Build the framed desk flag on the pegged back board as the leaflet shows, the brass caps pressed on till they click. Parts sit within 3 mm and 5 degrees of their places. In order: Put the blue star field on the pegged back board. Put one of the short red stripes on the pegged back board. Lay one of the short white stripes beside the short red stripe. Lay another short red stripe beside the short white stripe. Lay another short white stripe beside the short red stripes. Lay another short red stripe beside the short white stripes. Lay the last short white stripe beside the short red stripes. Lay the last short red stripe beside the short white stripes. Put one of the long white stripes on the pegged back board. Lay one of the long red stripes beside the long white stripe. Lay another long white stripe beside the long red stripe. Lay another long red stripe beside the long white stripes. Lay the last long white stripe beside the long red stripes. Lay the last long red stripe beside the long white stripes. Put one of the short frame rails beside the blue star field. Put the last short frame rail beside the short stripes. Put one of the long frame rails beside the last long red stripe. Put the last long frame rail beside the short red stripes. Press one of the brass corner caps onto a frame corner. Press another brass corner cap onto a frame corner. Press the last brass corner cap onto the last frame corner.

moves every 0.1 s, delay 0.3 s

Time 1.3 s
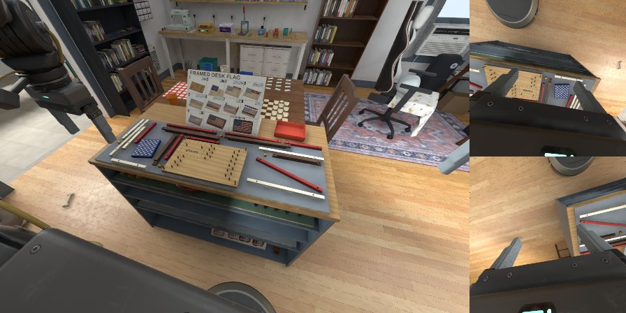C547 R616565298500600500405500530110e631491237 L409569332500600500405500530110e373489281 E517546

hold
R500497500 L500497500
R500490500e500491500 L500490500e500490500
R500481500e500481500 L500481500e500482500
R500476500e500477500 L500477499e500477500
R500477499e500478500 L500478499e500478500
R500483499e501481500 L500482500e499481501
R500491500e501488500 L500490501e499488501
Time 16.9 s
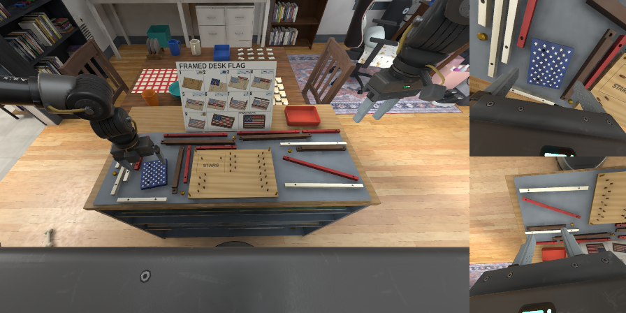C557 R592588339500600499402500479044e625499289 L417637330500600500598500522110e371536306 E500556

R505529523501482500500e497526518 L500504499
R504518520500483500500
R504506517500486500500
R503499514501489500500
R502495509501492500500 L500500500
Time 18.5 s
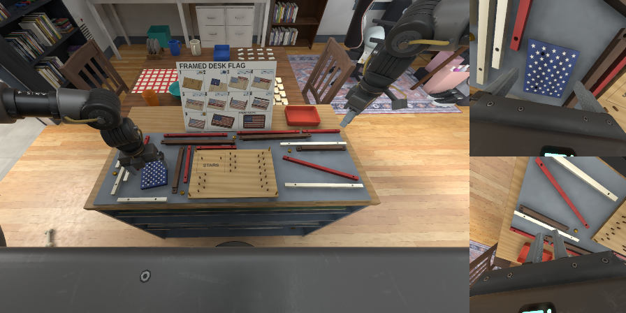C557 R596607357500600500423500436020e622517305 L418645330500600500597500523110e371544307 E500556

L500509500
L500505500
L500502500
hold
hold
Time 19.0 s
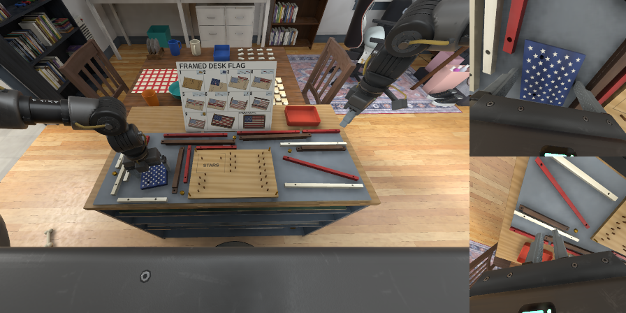C557 R596607357500600500423500436020e622517305 L418651330500600500597500523110e372548308 E500556

L500500500500500500460
L500500500500500500460
L500500500500500500460
L500500500500500500460
L500500500500500500490
L500500500500500500490
R500501500500499500500 L500499500500500500490
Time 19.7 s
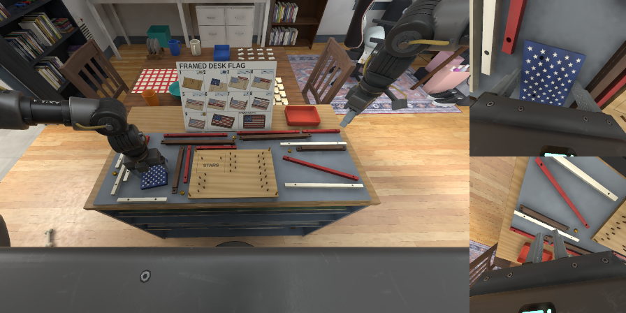C557 R596608357500600500423500436020e622517305 L418652330500600500597500523099e372549308 E500556

R501505503500497500500e501506502 L500492500
R501511507500494500500e501515506 L502484500500502500500
R503519512500490500500e497517510 L507478501500507500500
R504525516500487500500 L514477502500512500500
R505529519500485500500e490521515 L518480504500515500500
R505531521501483500500e491527515 L520485504500517500500
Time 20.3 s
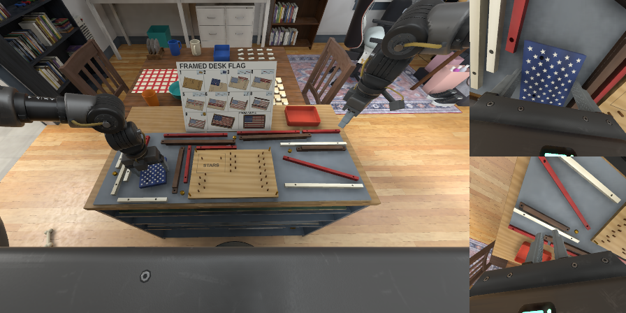C557 R596611359500600500428500431020e622520306 L418648330500600500598500520096e372547308 E500556

R505531523501482500500e488528516 L521489505500518500500
R505529523501482500500e485526516 L521492504499518500500
R504527523501481500500e484526515 L520495504499518500500
R504525522501481500500e481525515 L520497504500519500500
R505523522500482500500e480525515 L521498505500519500500
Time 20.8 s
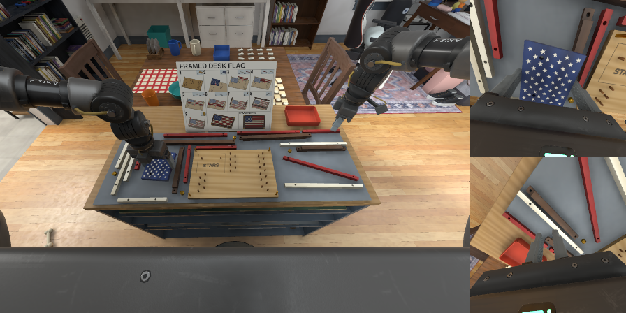C557 R599626369500600500451499413020e616532314 L428639332500600500600500491096e378540312 E500556

R505520522501482500500e475525515 L521499504500518500500
R504517521501483500500e474524513 L521499504500518500500
R504515518501485500500e473522512 L521500504500518500500
R504512514500488499500e473520510 L520501503500518499500
R503504513501490499500 L521498504500519499500
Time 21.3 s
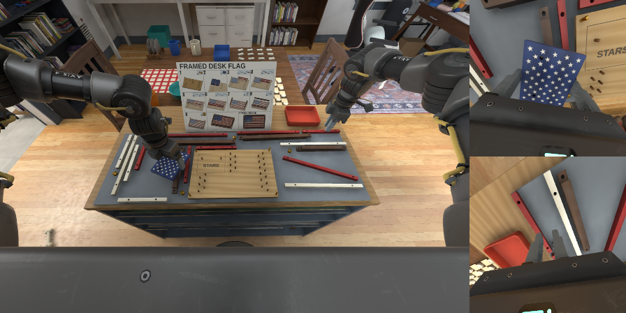C557 R601640381499600500482500402020e605546322 L439639334499600500591501459096e388540319 E500556

R501502509501493500500 L520500504500519500500
R501500506501495500500 L521499505500519500500
R501501503 L522500503500518500500
L521499503500518500500
L520499504500518500500e521494506
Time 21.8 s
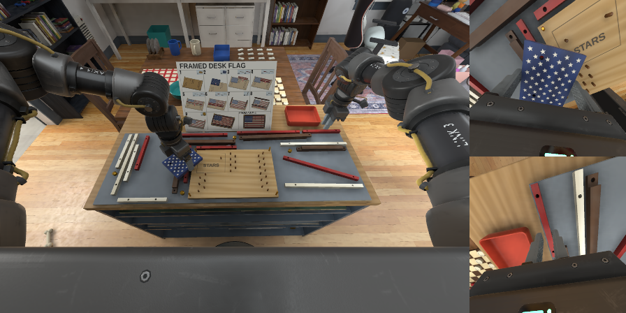C557 R602642387499600500501500400020e593553327 L449638337499600500572500430096e398538323 E500556

L520500504500519500500
L521500504500519500500
L521500504500518499500
L521500505500518499500
L520500504500518500500
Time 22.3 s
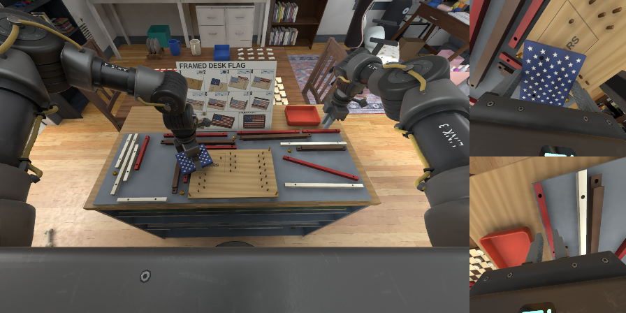C557 R602642388500600500502500400020e592554327 L460638339499600500544500410096e409536327 E500556

L519500504501517500500
L517501503501515500500
L514503503500513500500
L510506502500509500500
L505508501500505500500
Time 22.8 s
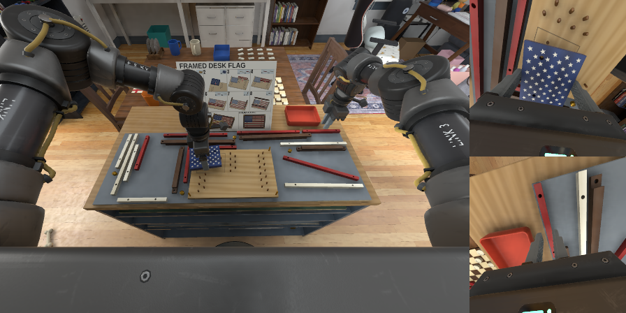C557 R602642388500600500502501400020e592554327 L471638341499600500514500401096e420536329 E500556

L501509500
L500506500
hold
L500500499
hold
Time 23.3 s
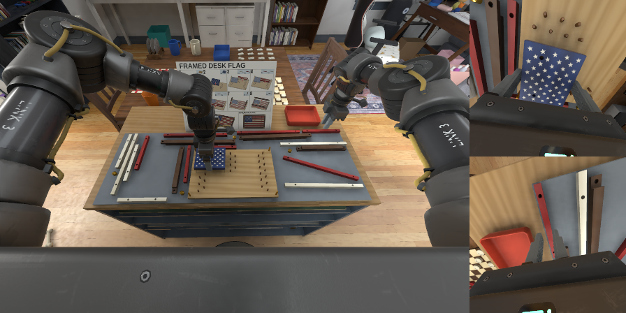C557 R602642388500600500502500400020e592554327 L474642342499600500502500400096e425538330 E500556

hold
hold
R500505499 L500502500
R499511499 L500504500
R499514499 L500505500
R500514500 L500505500
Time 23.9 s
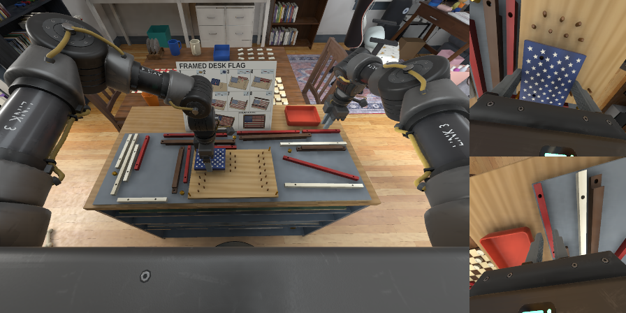C557 R602642388500600501502501400020e592554327 L474642342499600500502500400096e425539330 E500556

R500512500 L500506500
R500510500 L500506500
R500506500 L500506500
L499505500
R500501500 L499503500
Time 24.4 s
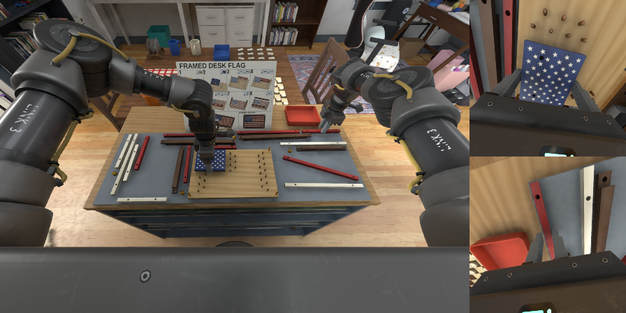C557 R602649388500600500502500400020e590559327 L474645342499600500502500400096e426541331 E500556

hold
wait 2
L500501500
R500499500499500500481 L500502500500500500511
L500502500
hold
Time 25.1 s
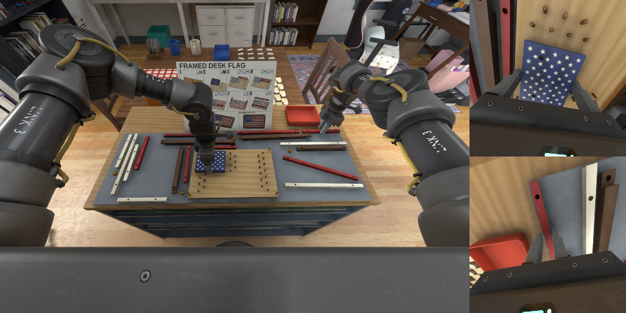C557 R602651388500600500502500400020e589561328 L474647342499600500502500400096e426543331 E500556

hold
R500499500 L500498499
R500492500 L500492499
R498484499 L498484500500499500460
R490476496 L487481502500494500460
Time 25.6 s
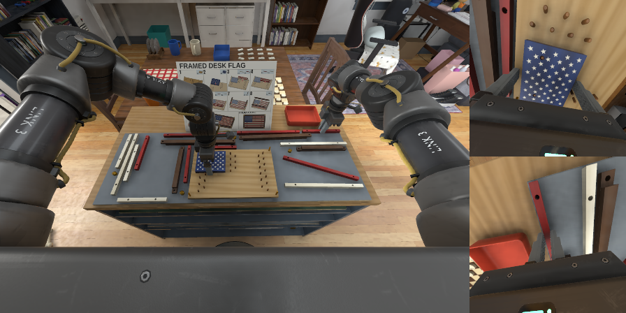C557 R602650388500600500502500400012e588562328 L474648342499600500502500400107e426543331 E500556

R480472491 L475484504500488500460
R466474486 L465489506500484500460
R456481483 L460494506500482500460e464492492
R451491482 L459498506500481500460
R449497481 L458499508500481500462
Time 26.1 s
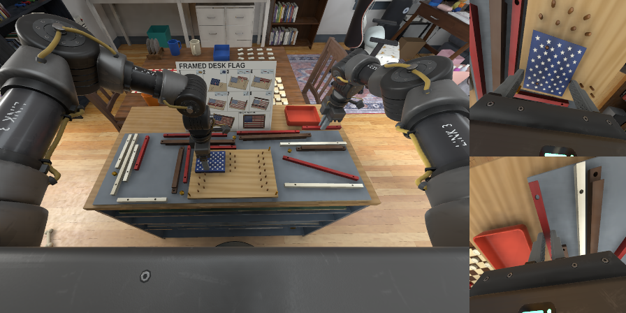C557 R598642386500600500502500400012e593552327 L469641343499600500511500401083e420539330 E500556

R449500481500500501500e497495501 L459500508500481500500
R449500480e493495503 L458500507500481500500
R449500480 L458500506500481500500
R449500480 L459500507500481500500
R449501480 L459500507500481500500
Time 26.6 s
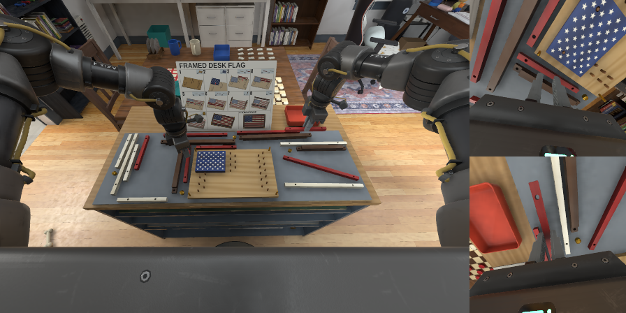C557 R577637378500600500502500400012e598545325 L450639346500600500540500408020e402537325 E500556

R449500481e475497507 L459499507500481500500
R450500481e471493507 L459500507501481500500
R450499480e469494507 L458500507501481501500
R450499480 L458499507500481500500
R450500481 L459500507500481500500
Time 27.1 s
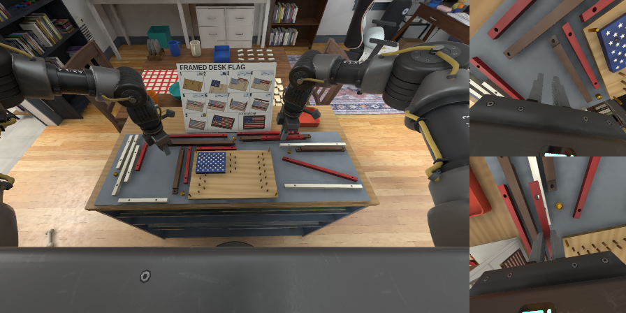C557 R550639368499600500502500400012e589547328 L429641350500600500569500427018e386540318 E500556

R453502482 L459501507500481500500
R458501485 L459500507500481500500
R468504487 L459500507500481500500
R477507491 L460500507500482501500
R489509496 L463500506500483501500
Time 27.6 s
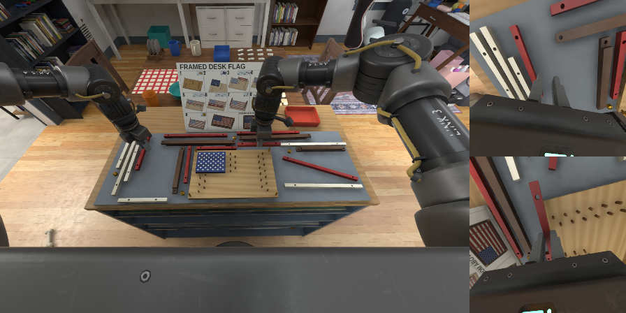C557 R522638357499600500502500400012e572546331 L405641354500600500591500458018e375541310 E500556

R496510498 L466501506500484500500
R501506500 L471503505501486500500
R501502500 L476503504501489500500
L483503503500492501500e497508498
Re499496500 L490504502500495501500
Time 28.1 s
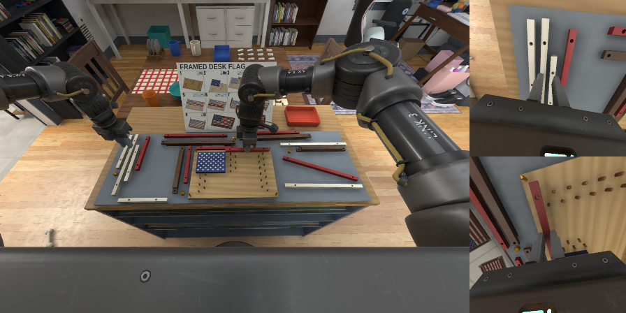C557 R511642353499600500502500400012e564550332 L385641357500600500599500489018e369543305 E500556

L496503501
hold
L500500499500500500500
hold
hold
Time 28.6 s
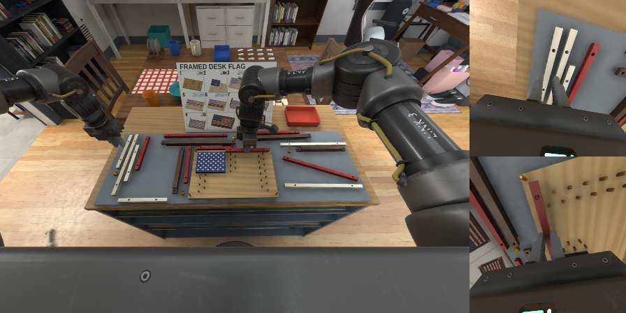C557 R511642353499600500502500400012e564549332 L377643359500600500600500502018e368546304 E500556

R500500500
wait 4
R500502500 L500506500
R501505500 L500512500
R501506500 L500515499
R500505501 L500514500
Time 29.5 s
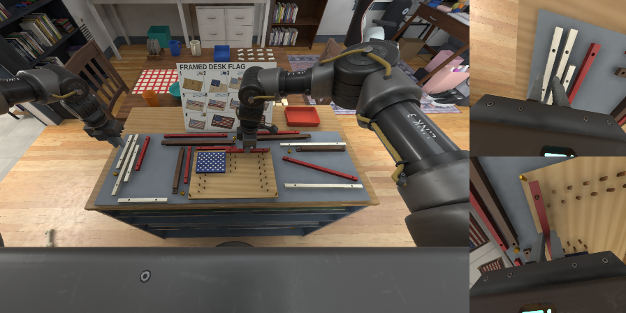C557 R511643353499600500502500400012e563549332 L377643359500600500600500502018e368546304 E500556

R500505500 L500512500
R500505500 L500509499
R500505500 L500506500
R500504500 L501503501
R500503500
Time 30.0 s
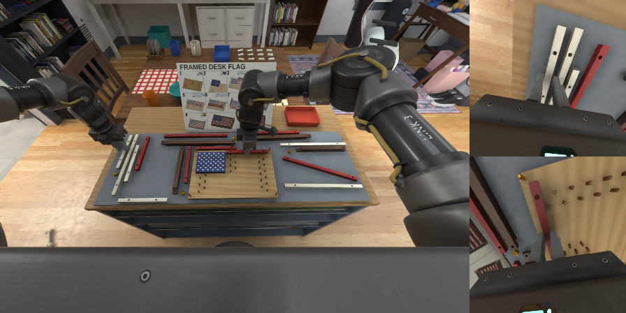C557 R511645353499600500502500400012e563551332 L377650359500600500600500502018e369550305 E500556

hold
hold
L500500499
hold
hold
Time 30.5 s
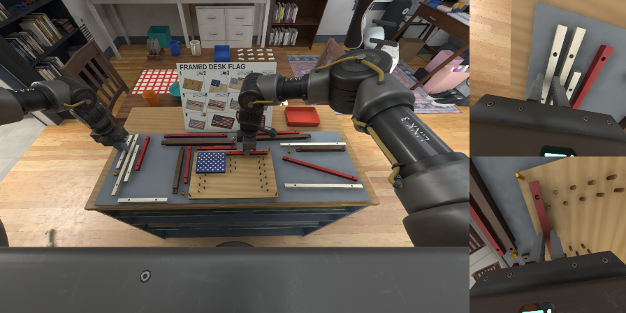C557 R512647353499600500502500400012e563552332 L377652359500600500600500502018e369551306 E500556

hold
R500500500500500500510 L500500500500500500482
R500500500500500500507
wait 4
R501496500 L500495500
R504489501 L501487500
R514485503499500500504 L507478499500498500500
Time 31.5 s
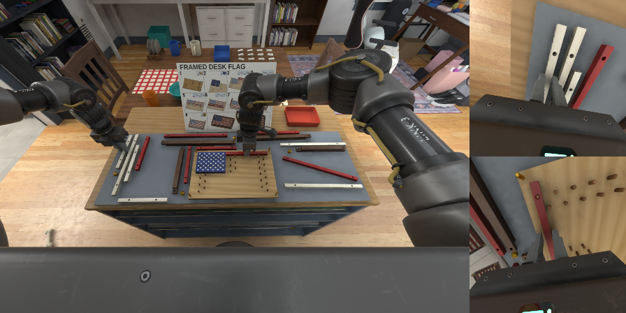C557 R511647353499600500502500400019e563552332 L377652359500600500600500502012e369551306 E500556

R529486505498500500500 L518471498500494500500
R543489508495500500500 L532472497501489500500
R551494509492500500500 L545479497501485500500
R554498510490500500494 L552489497501483500500
R555499510489500499500e519494497 L554496497501482500500e516498514
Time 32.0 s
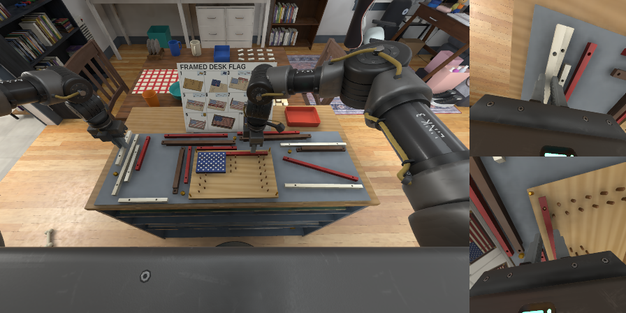C557 R520642355499600498502498400023e569549332 L382642358500600501600500508012e368547305 E500556

R552499510489500499500e509488498 L554500496501482499500
R548499509491500499500e506491499 L553500496501482499500
R543499508493500499500e505497500 L553500495501482499500
R536499507496500500500 L554500495501482499500
R526500505498500500500 L555500496501482499500
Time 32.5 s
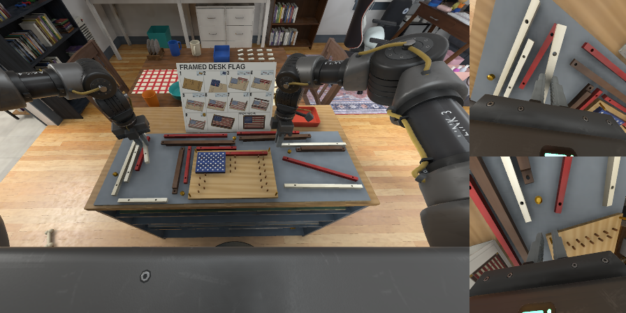C557 R547641360500598480502480402017e580545330 L408638356500600503592499538012e373544309 E500556

R517500503499500499500 L554499497501482499500
R510500501 L553500496501482499500e537495520
L552500496502483499500e540493519
R501500500 L554499496502482499500e540498518
L554500495501482498500e541502515
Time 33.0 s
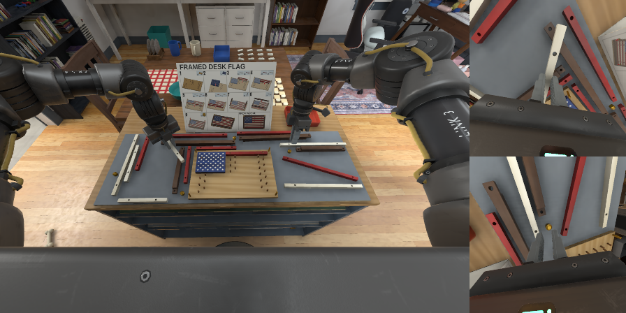C557 R561640363500597474502474403017e583545330 L436638355500600505575497566012e387547319 E500556

L553500496501482498500e545495513
L553500496502482498500e548496512
L553498496502482499500
L553499496501483498500
L554502495501482498500e551499504
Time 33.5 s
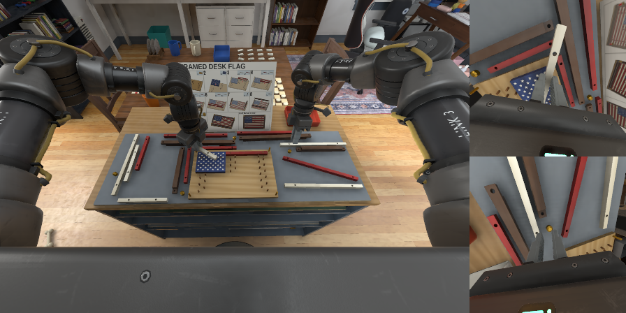C557 R562640363501597474502474403017e583545330 L464638353500600508550493586012e410545328 E500556

L554500497502482498500e553495501
L552500497502483499500
L549501496501484498500
L542504496501486498500
L534506497502489498500
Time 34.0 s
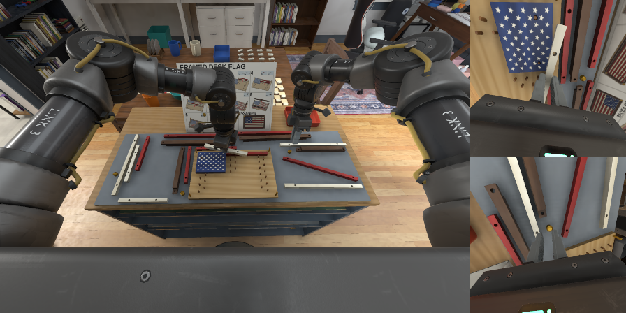C557 R562641363501597474502474403017e583545330 L492638351499599510520490597012e436545331 E500556

L524508498501492499500
L514509499501495499500
L506506500
L501503500
L499501500500500500500
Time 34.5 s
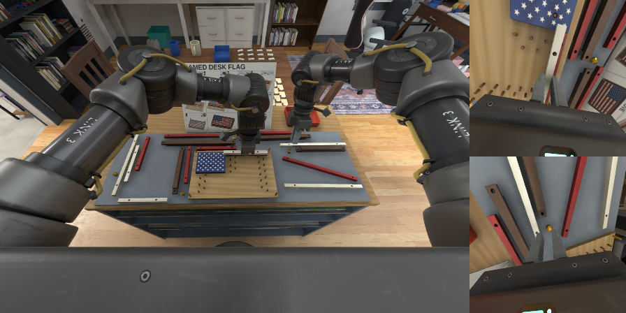C557 R562641363501597474502474403017e583545330 L510641349499599512499488599012e456550329 E500556

hold
hold
hold
L501502500
L500504500
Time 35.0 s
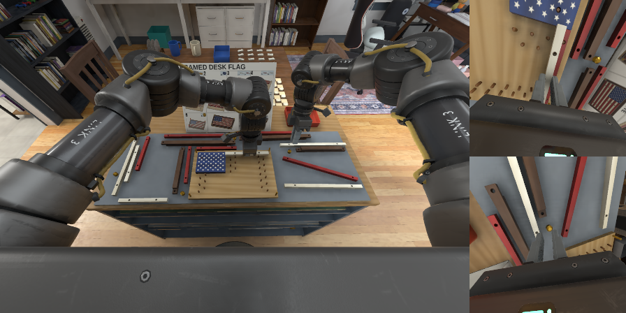C557 R562641363501597474502474403017e583545330 L511643350500599512498488599012e457552328 E500556

L500506500
L500506500499500500500
L500505501495500500500
L500504501491500499500
L500505501492500499500
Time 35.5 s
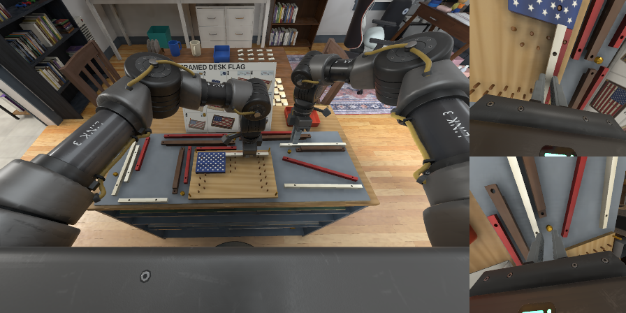C557 R562641363501597474502474403017e583545330 L511645350500599512498488599012e457553328 E500556

L500506501
hold
hold
hold
hold
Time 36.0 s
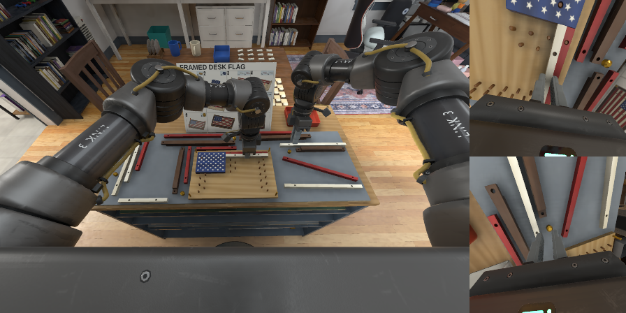C557 R562641363501597474502474403017e583545330 L512647350500600502498498600012e459555328 E500556

L500500500500500501510
L500500500500500501507
hold
hold
R503501501 L498497500
R510502502501500500500 L495492502
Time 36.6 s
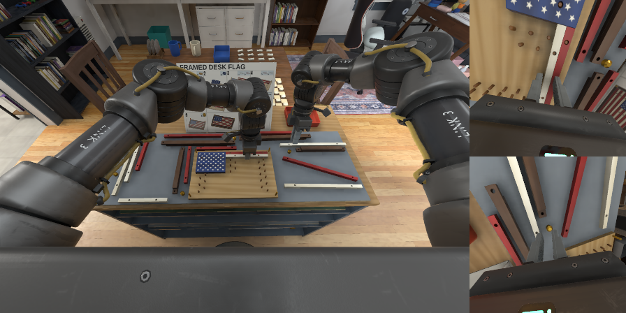C557 R562641363501597474502474403017e583545330 L512647350500600502498498600020e460556328 E500556

R520504504504500500500 L487490505499500500500
R530506506509500500500 L476493510496500500500e482491505
R535506508512500501500 L465496514491500499504e478489506
R536504509514501501500 L457496517487500499500
R532502509513501500500 L456496516486500500500
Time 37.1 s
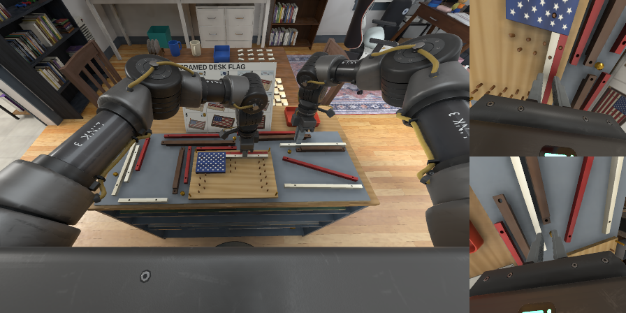C557 R568642364501598478502478402017e587545329 L508645351500600501498499600019e457554328 E500556

R528501506510500500500 L458498515486500500500e498499499
R523499505506500500500 L464497513489500500494e503497501
R516499503 L472496512494500500500e501499501
R509499501501500500500 L479498508497500500500e498500501
R503500500 L485500505e498500501
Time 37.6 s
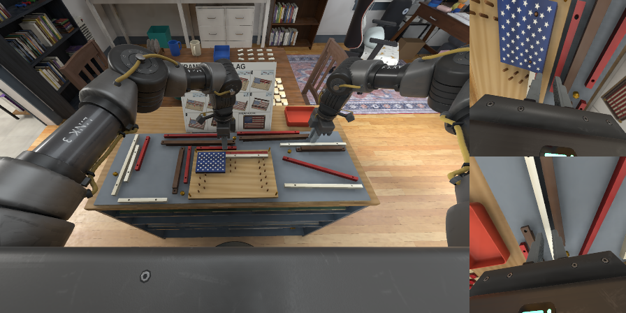C557 R584643368500600499502499400017e607544321 L486643360501598479498521598023e450550330 E500556

L492500503
L497500501
hold
hold
hold
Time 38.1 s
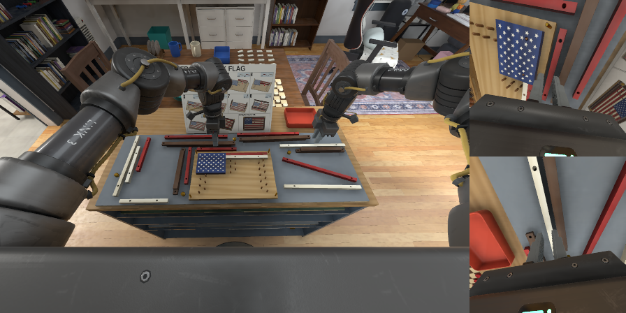C557 R588645369500600500502500400017e610545320 L478644363501597475498525597017e449552330 E500556

hold
hold
L500510499
L500520499
L500521499
L500515500
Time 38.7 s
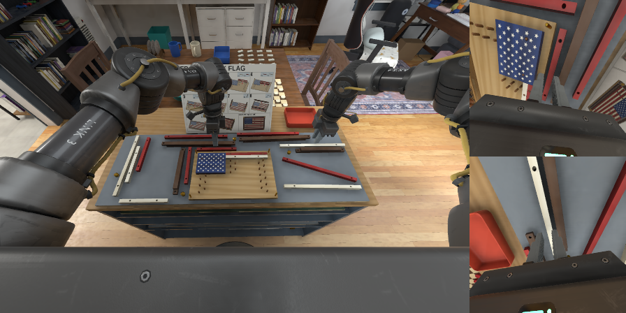C557 R588645369500600500502500400017e610545320 L478644363501597475498525597017e449552330 E500556

L500511500
L500509499
L499505501503500501500
L499502503506500501500
L499500504511500500500
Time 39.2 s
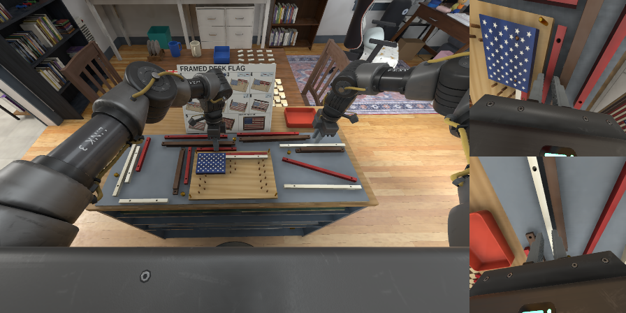C557 R588645369500600500502500400017e610545320 L478652363501597475498525597017e451558329 E500556

L499499503515500500500
L500500502515500500500
L500501501511500500500
L500502501506500500500
hold
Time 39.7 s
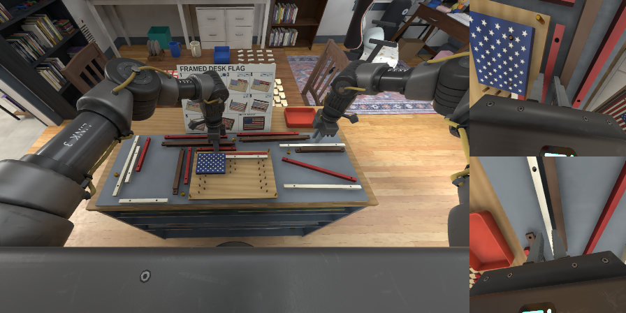C557 R588645369500600500502500400017e609545320 L478653364500599489498511599017e441556331 E500556

hold
hold
hold
hold
L500500500500500500483
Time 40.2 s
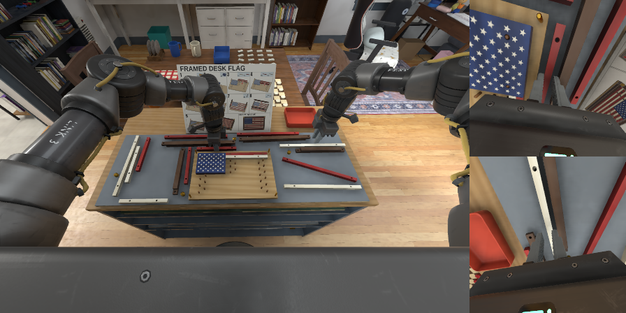C557 R588645369500600500502500400017e610545320 L478654364500600500498500600017e436555331 E500556

hold
hold
hold
hold
hold
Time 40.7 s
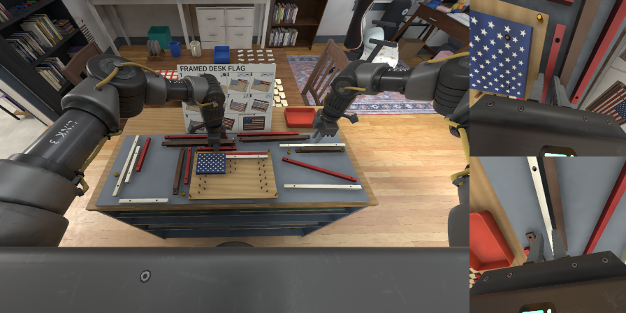C557 R588645369500600500502500400017e610545320 L478654364499600500498500600016e436555331 E500556

L500499500
L500493500
L501486499
L507480495
L516477490501500500500
L529481484502500500500
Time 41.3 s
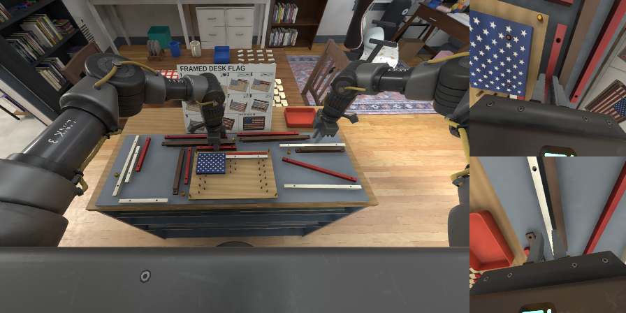C557 R588645369500600500502500400017e610545320 L478652364499600500498500600012e436555331 E500556

L538487480504500500500
L542494477505500500500
L542498478506500500500
L538500479505500500500
L533500482504500500500e529498496
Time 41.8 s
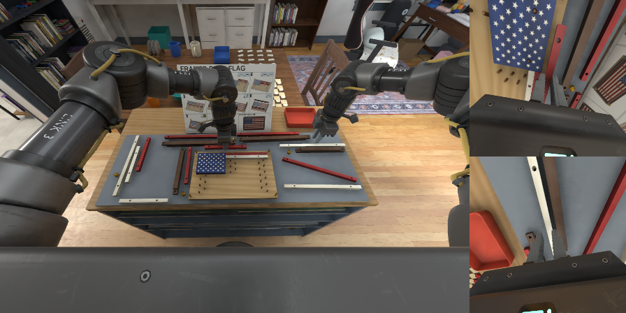C557 R588645369500600500502500400017e610545320 L491643357500600504498496600012e440549331 E500556

L527501485503500500500
L521502488
L513503492
L508503496
L503502498
